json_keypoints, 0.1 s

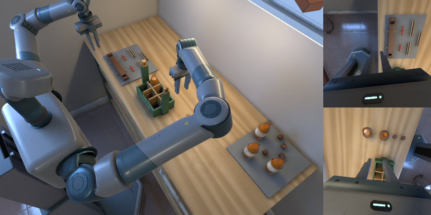R 633 -60 247, 1 0 -100, -99 13 -1, 45. L 448 482 258, 0 0 -100, 100 0 0, 24. Base. Camera 150 -495 1034, 35 43 -83, 78 -63 0
{"right": {"points": [632.3, -59.9, 367.1, 665.7, -63.7, 247.4, 601.3, -55.5, 246.8]}, "left": {"points": [447.8, 482.0, 377.8, 469.8, 481.8, 257.9, 426.0, 481.6, 257.8]}, "base": [0.0, 0.0, 0.000]}

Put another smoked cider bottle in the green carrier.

{"right": {"points": [612.4, -122.6, 356.2, 644.8, -126.9, 236.3, 580.5, -118.7, 236.1]}, "left": {"points": [447.9, 481.7, 377.9, 469.9, 481.7, 257.9, 426.2, 481.6, 257.9]}, "base": [0.0, -0.1, 0.000]}
